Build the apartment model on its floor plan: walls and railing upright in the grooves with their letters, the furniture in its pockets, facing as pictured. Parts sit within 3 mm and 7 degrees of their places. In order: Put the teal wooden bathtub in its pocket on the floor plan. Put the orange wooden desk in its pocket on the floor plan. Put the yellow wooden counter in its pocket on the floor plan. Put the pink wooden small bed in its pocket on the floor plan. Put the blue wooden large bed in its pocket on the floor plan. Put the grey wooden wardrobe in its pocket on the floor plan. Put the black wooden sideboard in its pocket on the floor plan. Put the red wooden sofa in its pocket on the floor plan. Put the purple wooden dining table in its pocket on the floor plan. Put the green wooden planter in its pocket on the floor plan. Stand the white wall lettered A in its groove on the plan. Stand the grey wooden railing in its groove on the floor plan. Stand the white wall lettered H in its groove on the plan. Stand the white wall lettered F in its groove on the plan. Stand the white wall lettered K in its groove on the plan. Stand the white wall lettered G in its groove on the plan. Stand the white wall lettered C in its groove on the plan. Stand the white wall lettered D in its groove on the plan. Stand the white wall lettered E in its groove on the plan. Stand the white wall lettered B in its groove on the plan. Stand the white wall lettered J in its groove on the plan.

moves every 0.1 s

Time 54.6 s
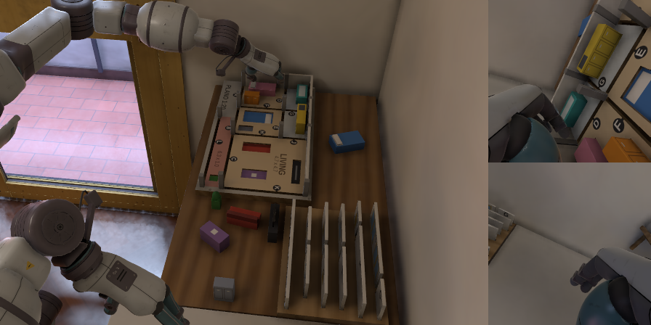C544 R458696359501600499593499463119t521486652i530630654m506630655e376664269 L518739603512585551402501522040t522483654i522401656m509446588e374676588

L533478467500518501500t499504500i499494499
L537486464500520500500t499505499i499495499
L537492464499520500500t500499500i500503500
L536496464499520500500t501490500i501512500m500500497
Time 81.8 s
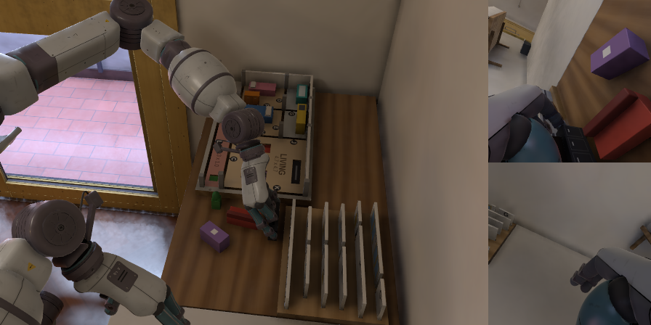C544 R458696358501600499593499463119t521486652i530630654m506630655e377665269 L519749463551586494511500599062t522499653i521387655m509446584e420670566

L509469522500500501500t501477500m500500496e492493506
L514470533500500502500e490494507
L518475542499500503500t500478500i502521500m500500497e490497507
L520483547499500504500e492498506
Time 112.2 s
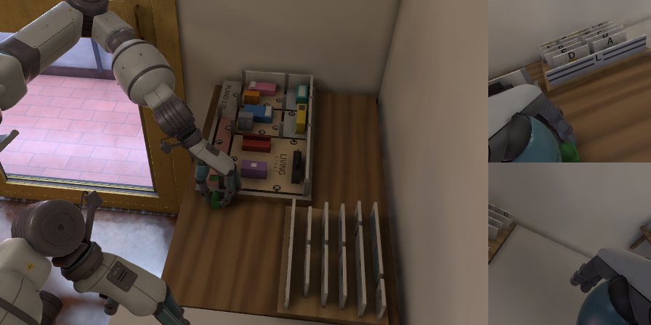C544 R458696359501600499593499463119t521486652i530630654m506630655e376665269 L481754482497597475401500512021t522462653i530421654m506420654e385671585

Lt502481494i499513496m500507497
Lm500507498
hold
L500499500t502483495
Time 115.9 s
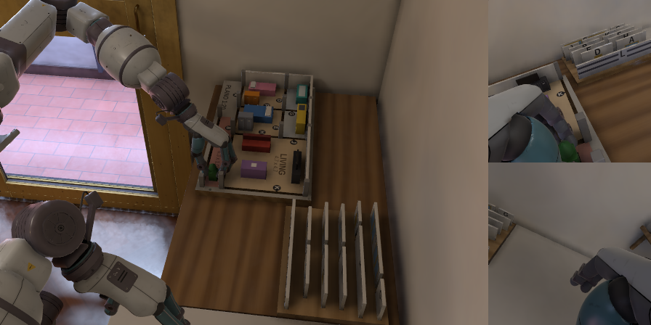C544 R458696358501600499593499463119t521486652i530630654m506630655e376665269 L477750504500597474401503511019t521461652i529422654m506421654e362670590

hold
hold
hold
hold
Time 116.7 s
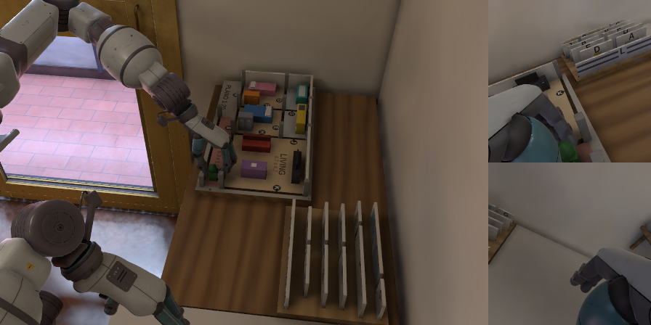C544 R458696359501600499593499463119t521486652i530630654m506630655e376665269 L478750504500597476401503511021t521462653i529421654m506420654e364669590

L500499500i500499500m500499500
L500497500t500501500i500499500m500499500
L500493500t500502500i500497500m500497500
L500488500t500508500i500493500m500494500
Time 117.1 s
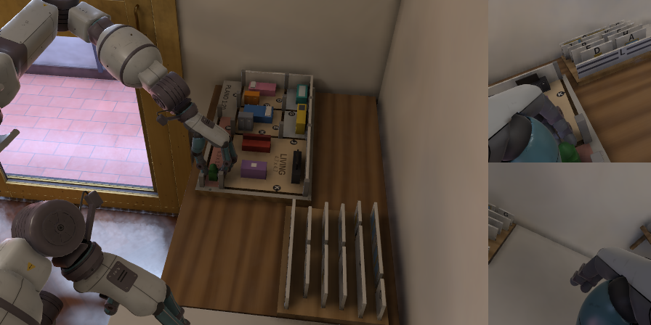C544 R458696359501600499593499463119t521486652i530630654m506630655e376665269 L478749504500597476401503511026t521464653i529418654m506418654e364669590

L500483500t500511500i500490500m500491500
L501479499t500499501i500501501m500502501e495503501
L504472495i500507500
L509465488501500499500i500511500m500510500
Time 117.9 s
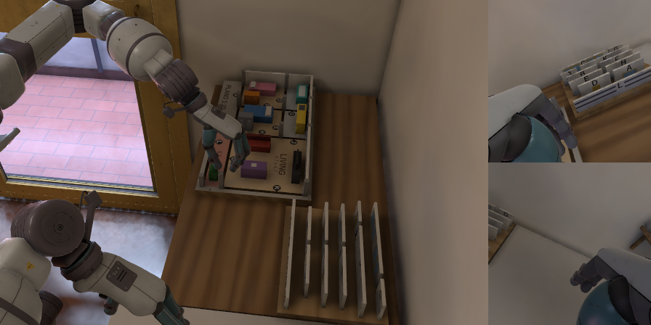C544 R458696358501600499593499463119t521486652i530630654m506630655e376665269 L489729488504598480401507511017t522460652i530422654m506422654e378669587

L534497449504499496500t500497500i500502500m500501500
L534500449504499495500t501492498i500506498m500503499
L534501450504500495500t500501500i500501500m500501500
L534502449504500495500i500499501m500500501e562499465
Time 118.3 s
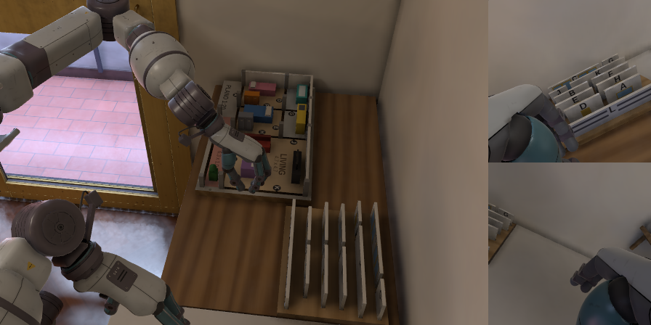C544 R458696359501600499593499463119t521486652i530630654m506630655e377665270 L503729468510598485401511511012t522457652i530426654m506424654e404670577

L535503450504499495500m500499501
L535503450504499495500t500502501
L534504450504500495500
L534503450504500495500e550499454
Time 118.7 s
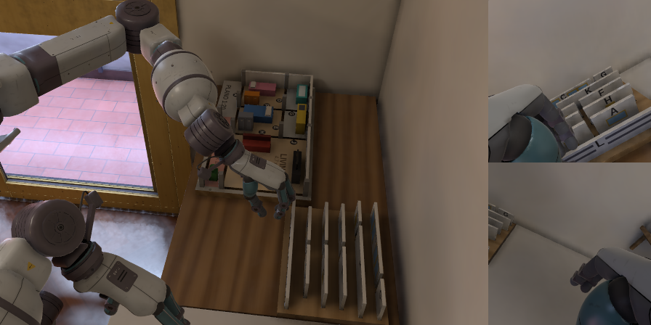C544 R458696358501600499593499463119t521486652i530630654m506630655e377665270 L517730448516598491402517511017t521461653i530423655m506423655e426670561

L534503450504499495500
L534503450504499495500
L532507452504500495500
L530508456504500495500e533504453
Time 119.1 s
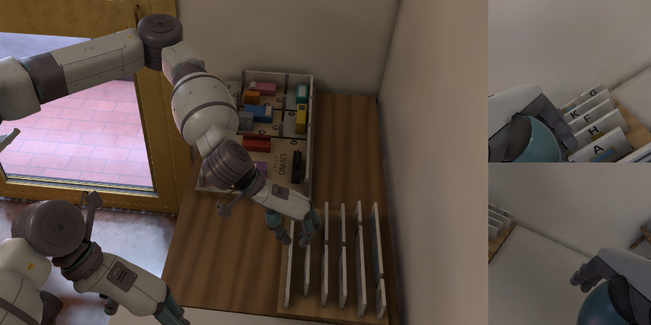C544 R458696358501600499593499463119t521486652i530630654m506630655e377665270 L531732428521598496403522511017t521461653i530423655m506423655e444671541

L523509467503500496500e524502463
L515508478
L507506491500500498500
hold
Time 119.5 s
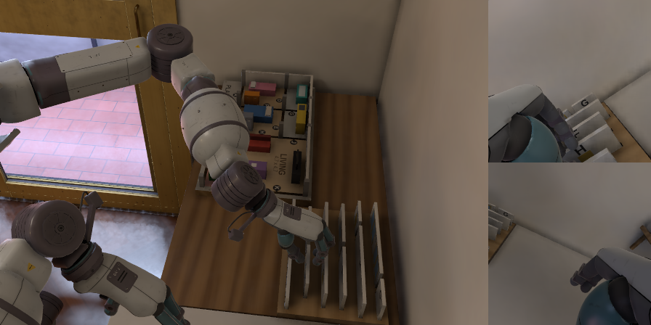C544 R458696358501600499593499463119t521486652i530630654m506630655e376665269 L537734420524597498404524511017t521461653i530423655m506423655e451671530

hold
L499500501500500500500
L500501500
L500503500
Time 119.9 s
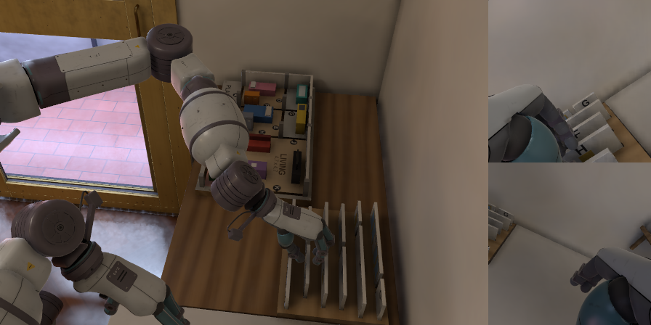C544 R458696358501600499593499463119t521486652i530630654m506630655e376665269 L536734421525597498404525511017t521461653i530423655m506423655e451672530

L500508501
L499513501
L500518501500499500500
L500518500t500496500i500505500m500504500
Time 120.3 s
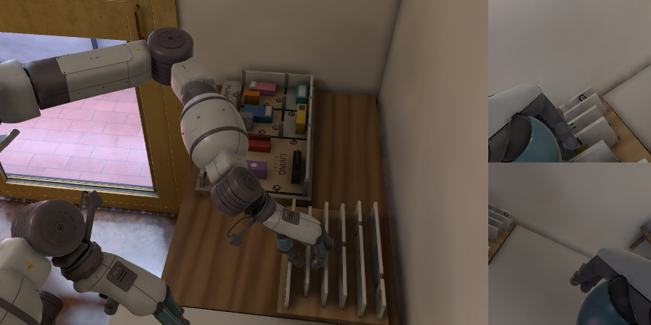C544 R458696359501600499593499463119t521486652i530630654m506630655e376665269 L536740421524597498404525511017t521461653i530424655m506423655e451674530

L500515500t500494500i500506500m500505500e501504498
L500510500t500494500i500506500m500505500
Lt500495500i500507500m500505500
Lt500500499i500505500m500505500
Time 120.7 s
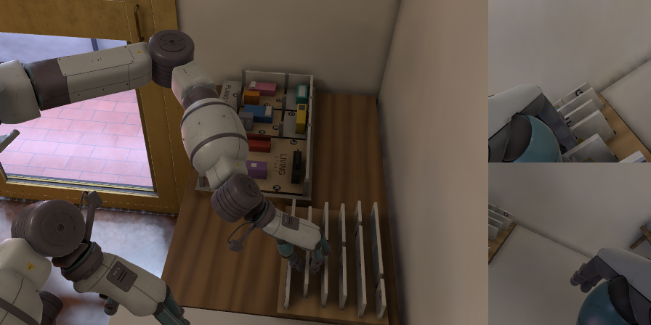C544 R458696358501600499593499463119t521486652i530630654m506630655e376665269 L536743421525597498404525511006t522456654i530430656m506429655e452675529

Lt500496498i500504498m500502499
Lt501486495i500508496m500503498
Lt502476492i499512494m500504497
Lt503475491i499514494m501506497
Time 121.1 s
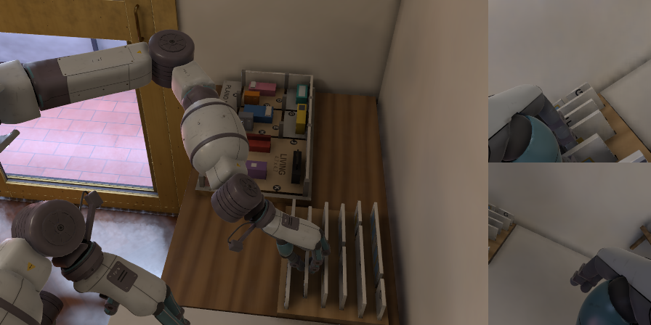C544 R458696359501600499593499463119t521486652i530630654m506630655e376665269 L536743421524597498404524511003t521454653i529431655m505430654e452675529

L500497500i499515494
L500492500t503478492
L500485500
L500480500
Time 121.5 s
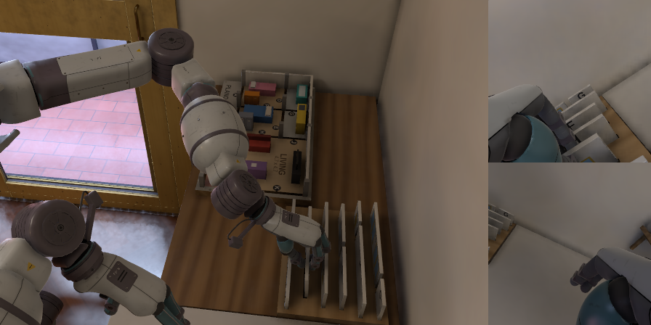C544 R458696359501600499593499463119t521486652i530630654m506630655e376665269 L536739421525597498404525510003t521453653i529431655m506430654e451674530

L500472501e499486503
L500462501e498482504
L499457508e494481511
L496459519e489483518
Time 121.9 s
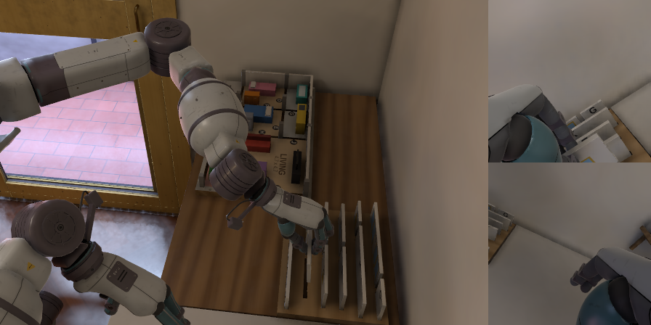C544 R458696358501600500593499463119t521486652i530630654m506630655e376664269 L536725423525597498404525511003t521453653i529431655m506430654e450668532

L492470535501500501500e482488528
L491475546e475491536
L489485554e468496543
L487491556500500501500e465500543
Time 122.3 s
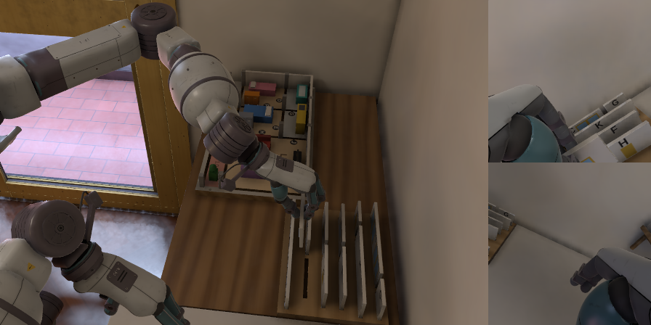C544 R458696359501600500593499463119t521486652i530630654m506630655e377665269 L532716442524597499404524511003t521453653i529431655m506430654e441665546

L487495557500500502500e463500541
L487499557501500502500e461502540
L488499557e460502537
L487501557e458504536
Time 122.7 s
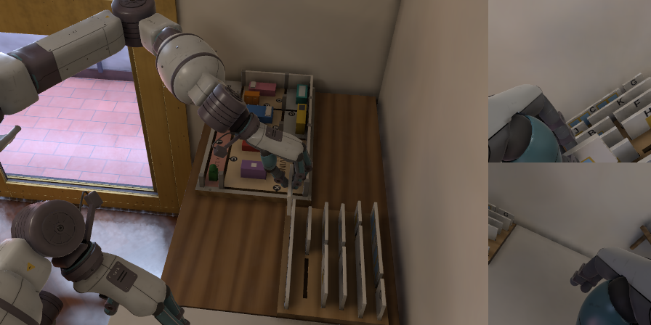C544 R458696358501600500593499463119t521486652i530630654m506630655e376665269 L526715464523597500403523511003t521453653i529431655m506430654e425665562

L488501557500500501500e457504533
L488501557
L488500557501500501500
L487501557501500501500
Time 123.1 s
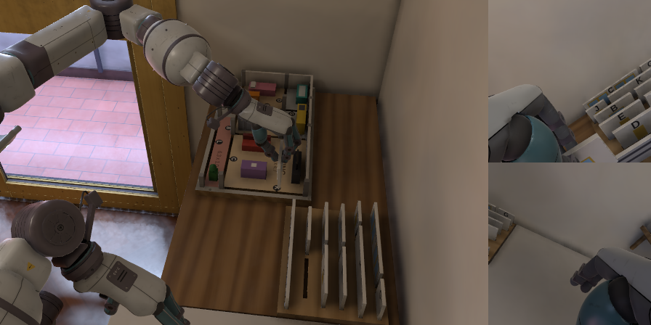C544 R458696359501600500593499463119t521486652i530630654m506630655e376665269 L521716488522598500403522512003t521453653i529431655m506430654e408667575

L488501557
L488501557500500501500
L488501557500500501500
L487501557
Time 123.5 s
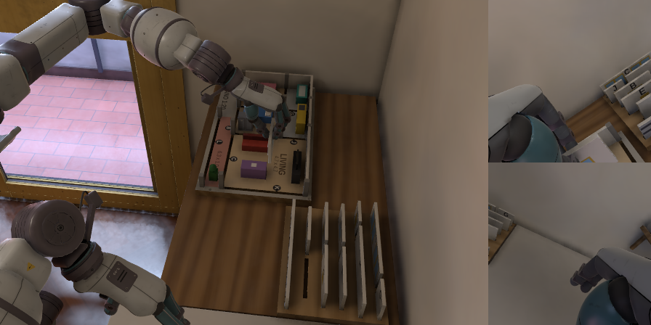C544 R458696359501600500593499463119t521486652i530630654m506630655e376665269 L516716511521598501403521512003t521453653i529431655m506430654e390669583

Re500501500 L487501557501499501500e460506513
L488500557501499501500
L488501557501500501500
L488502557
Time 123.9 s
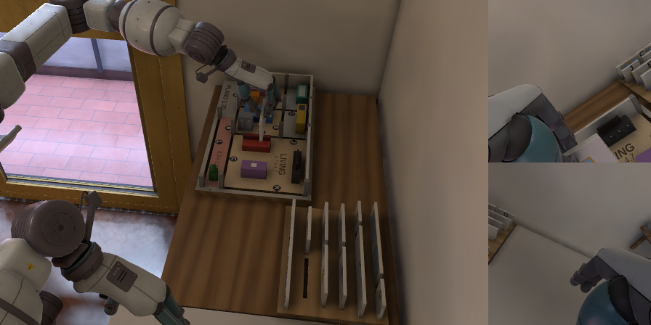C544 R458696359501600500593499463119t521486652i530630654m506630655e376665269 L511717534520598502403520512003t521453653i529431655m506430654e374671588

L488501557501500501500e468504507
L488500557e470505505
L487500557e472505504
L488501558500500501500e475504504
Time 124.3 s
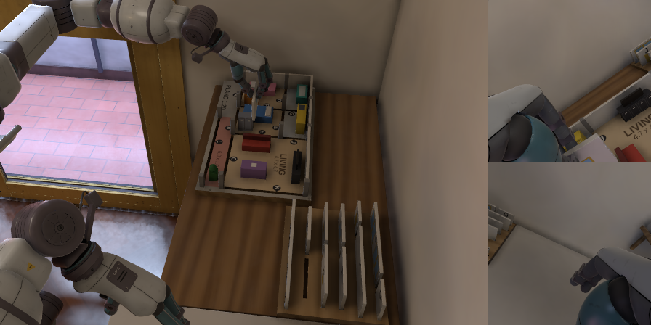C544 R458696358501600500593499463119t521486652i530630654m506630655e376665269 L506717556519598502403519512003t521453653i529431655m506430654e361672590

L488501557501500501500e478504503
L488502557501499501500e481504502
L487501557501499501500
L487502558
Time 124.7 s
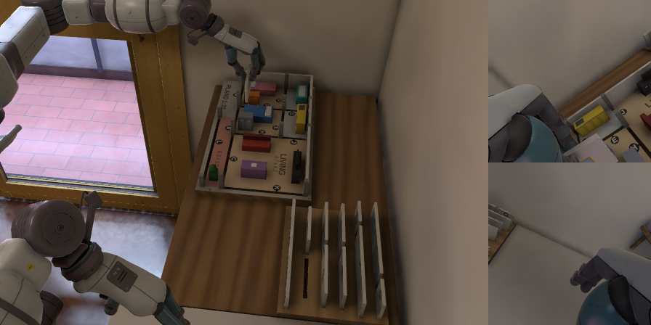C544 R458696359501600500593499463119t521486652i530630654m506630655e377665269 L500717580518598503402518512003t521453653i529431655m506430654e353674591

L488503556501500501500e489502501
L489504553e493504500
L491506544501500501500e496505500
L494507531
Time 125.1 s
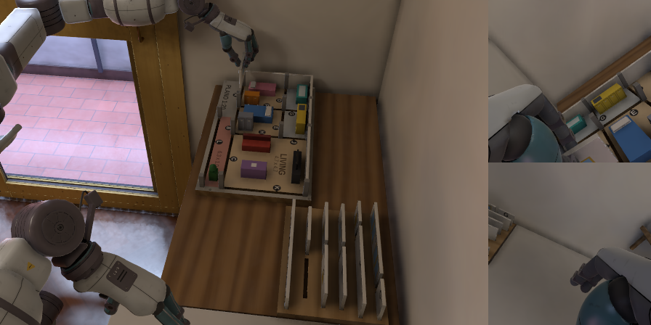C544 R458696359501600499593499463119t521486652i530630654m506630655e377665269 L496720599517598503402516512003t521453653i529431655m506430654e350675591

L496506517
Lm500507496
L500501501
hold
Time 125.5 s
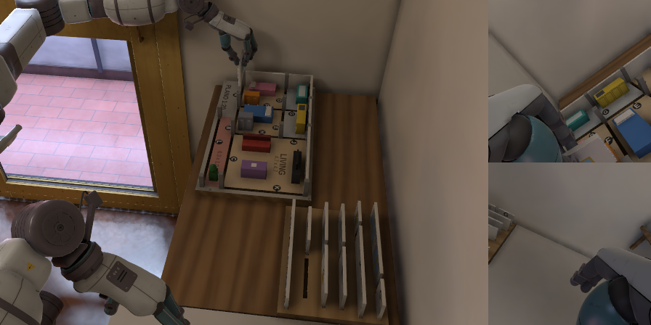C544 R458696358501600499593499463119t521486652i530630654m506630655e377665269 L496721602517598504402516512002t521453653i529431655m506430654e349676591

hold
L500505499500500501500
L500509499
L500510499499500501500
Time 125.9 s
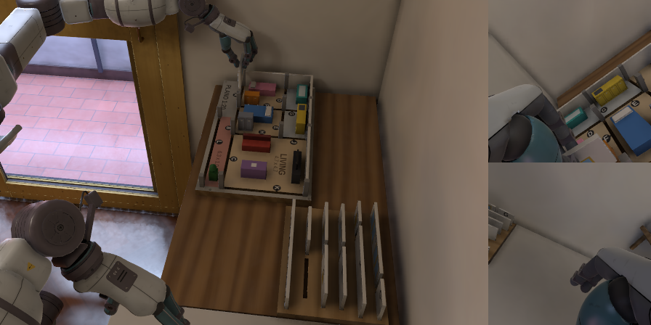C544 R458696359501600499593499463119t521486652i530630654m506630655e377665269 L496723602516599504402515512002t521453653i529431655m506430654e350675591

L500507500
L499505499
L499504497
L500505498500500501500
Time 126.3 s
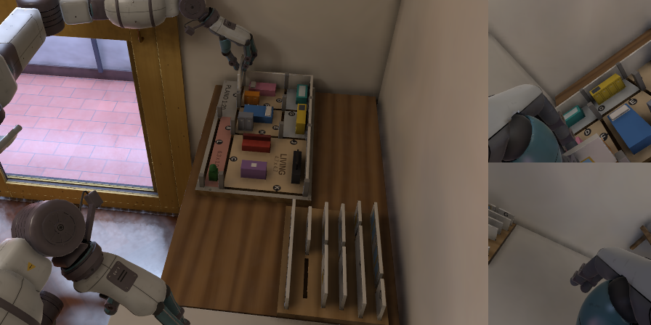C544 R458696359501600499593499463119t521486652i530630654m506630655e377665269 L495725601516599503402515512002t521453653i529431655m506430654e350675591

L501507500499500502500
L502513502498500504500
L503518503497500505500
L504521503498500507500
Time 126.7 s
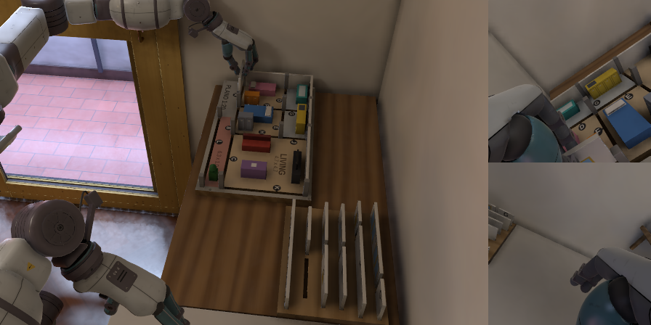C544 R458696359501600499593499463119t521486652i530630654m506630655e377665269 L496731602510599500401510512002t521453653i529431655m506430654e353675591

L504521501499500507500e518499498
L504519500501500507500e515500498
L503515500501500505500
L501509500501500503500
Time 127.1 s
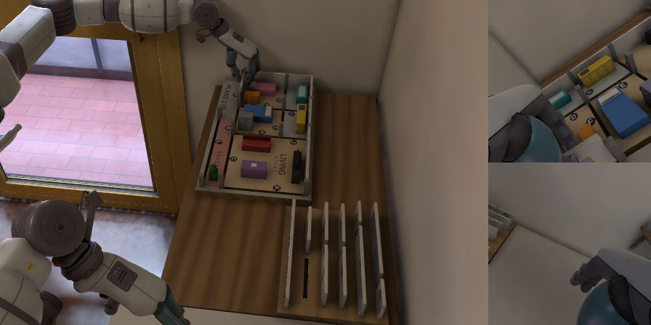C544 R458696359501600499593499463119t521486652i530630654m506630655e377665270 L497738602501600500401501512002t521453653i529431655m506430654e359674590

L500504500
hold
hold
hold
L501501500499500501500
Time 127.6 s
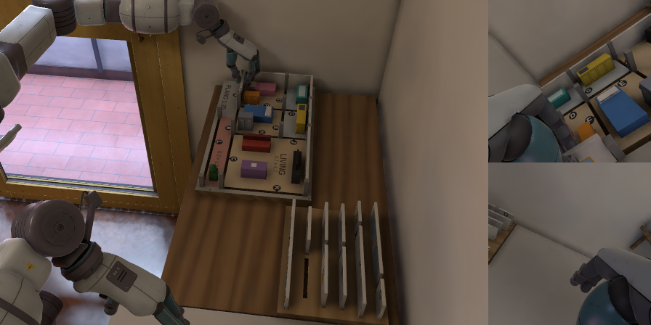C544 R458696359501600499593499463119t521486652i530630654m506630655e376665269 L497739602501600501401501512002t521453653i529431655m506430654e360674590

L501503500
L501504500499500501500
L501503500
L502501499
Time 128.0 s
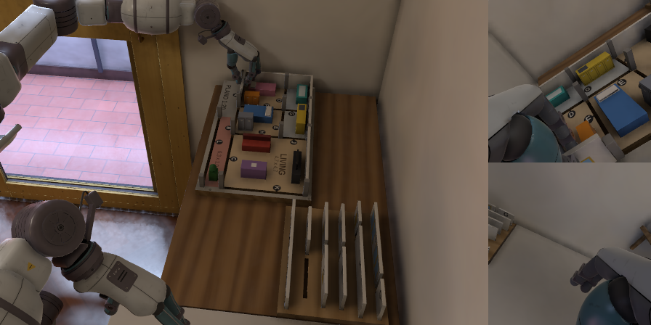C544 R458696359501600499593499463119t521486652i530630654m506630655e377665269 L497740602500600499401500512002t521453653i529431655m506430654e361674590

L502500499500500498500
L501500499499500496500
L498500500499500493500
L495500501499500491500
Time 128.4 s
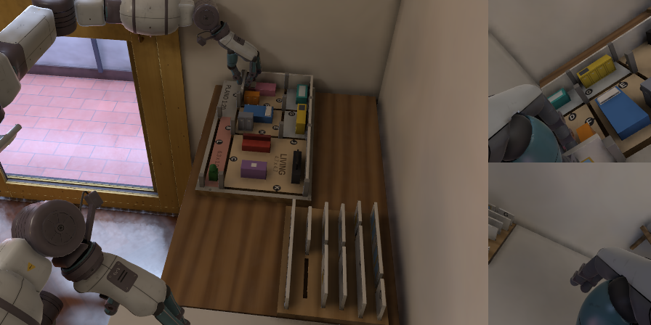C544 R458696358501600499593499463119t521486652i530630654m506630655e377665269 L498740602505600499401505512003t521453653i529431655m506430654e359675590

L493501501499500491500
L494503501499500493500
L495505501
L497506500
